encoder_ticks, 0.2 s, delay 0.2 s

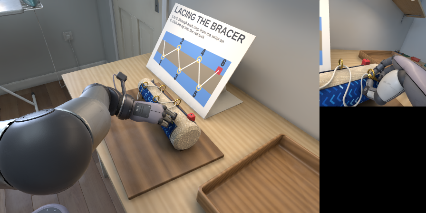R joints 128 55 39 126 33 89 -23, 529 -258 97, 65 -7 -76, 29 -90 33, 2, tips 14 30 90, 15 52 93, 6 36 57, -9 35 51. Torso joints 655. Base. Camera 208 -573 509, 52 57 -63, 74 -67 1
3506,2670,2493,3485,2427,3057,1781,2,14,30,90,15,52,93,6,36,57,-9,35,51,655,0,0,2048

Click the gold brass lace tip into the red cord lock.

3564,2739,2407,3529,2294,2955,1667,0,14,30,90,16,46,91,6,36,57,-8,35,50,655,0,0,2048
